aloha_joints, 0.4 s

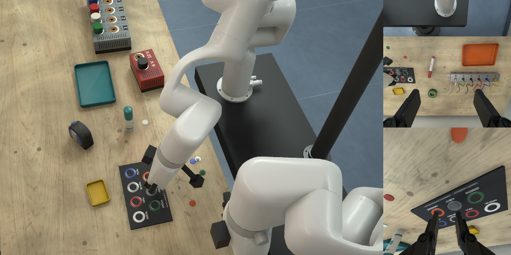R joints 83 14 -35 115 -12 52 -90, 434 29 903, 25 -17 -95, 56 83 0, 30. L joints 56 -46 -32 119 -23 102 -153, 349 339 1134, 0 0 -100, 0 100 0, 89. Camera 558 590 1948, -21 -54 -82, -96 28 6
[0.974, -0.803, -0.561, 2.071, -0.401, 1.773, -2.663, 1.00, 1.453, 0.249, -0.612, 2.009, -0.214, 0.902, -1.563, 0.34]

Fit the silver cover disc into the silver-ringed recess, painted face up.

[0.974, -0.804, -0.560, 2.073, -0.401, 1.773, -2.663, 1.00, 1.526, -0.106, -0.559, 2.333, -0.467, 0.859, -1.579, 0.34]
